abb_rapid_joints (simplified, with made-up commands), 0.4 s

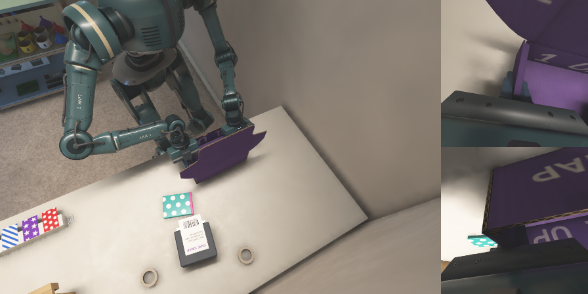R joints 43 48 -80 116 21 -81 92, 423 -211 25, 47 -16 -87, 33 94 0, 9. L joints 25 5 -45 90 8 -77 27, 503 0 25, 47 -17 -87, -32 -95 1, 10. Torso joints 390. Base. Camera 736 -440 915, -29 38 -88, 74 67 4
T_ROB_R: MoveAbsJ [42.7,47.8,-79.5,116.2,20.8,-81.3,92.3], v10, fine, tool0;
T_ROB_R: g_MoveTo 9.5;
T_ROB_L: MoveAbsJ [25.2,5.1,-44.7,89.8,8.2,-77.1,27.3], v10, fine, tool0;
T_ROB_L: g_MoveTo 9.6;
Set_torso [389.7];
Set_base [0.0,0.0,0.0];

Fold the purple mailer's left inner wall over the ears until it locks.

T_ROB_R: MoveAbsJ [43.4,41.9,-79.3,113.9,19.2,-84.8,92.8], v100, fine, tool0;
T_ROB_R: g_MoveTo 7.1;
T_ROB_L: MoveAbsJ [25.0,9.0,-42.0,92.1,11.4,-76.1,24.9], v100, fine, tool0;
T_ROB_L: g_MoveTo 7.1;
